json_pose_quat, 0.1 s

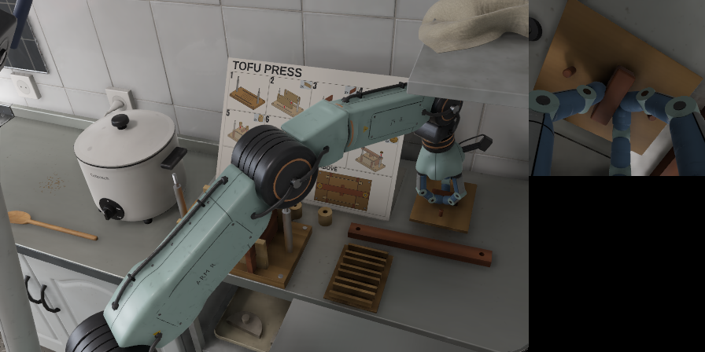R 651 -202 42, 18 -12 -98, -95 -27 -14, 11, tips 0 -20 146, 6 8 142, -5 9 142. Base. Camera -167 -479 774, 56 54 -63, 64 -76 -9
{"arm": {"position": [0.651, -0.202, 0.042], "rotation": [0.005, -0.790, 0.603, -0.110], "gripper": 0.011, "thumb": [0.000, -0.020, 0.146], "index": [0.006, 0.008, 0.142], "middle": [-0.005, 0.009, 0.142]}, "base": [0.000, 0.000, 0.000]}

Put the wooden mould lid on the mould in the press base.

{"arm": {"position": [0.642, -0.207, 0.070], "rotation": [0.008, -0.800, 0.588, -0.117], "gripper": 0.010, "thumb": [0.000, 0.007, 0.130], "index": [-0.014, -0.008, 0.125], "middle": [0.015, -0.009, 0.124]}}
